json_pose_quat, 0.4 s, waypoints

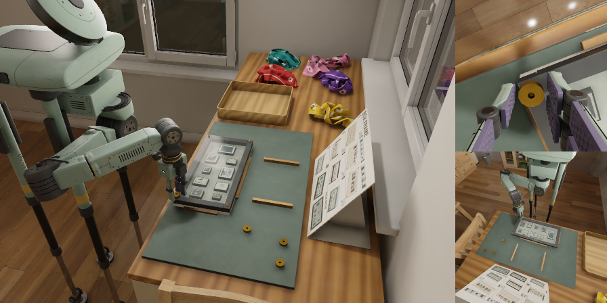R 487 -128 68, 0 0 -100, 37 93 0, 32. Base. Camera 909 -988 922, -22 78 -59, 97 26 -2
{"arm": {"position": [0.487, -0.128, 0.068], "rotation": [0.001, -0.188, -0.982, -0.001], "gripper": 0.032}, "base": [0.000, 0.000, 0.000]}

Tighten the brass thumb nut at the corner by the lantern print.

{"arm": {"rotation": [0.001, 0.100, -0.995, 0.000], "gripper": 0.017}}
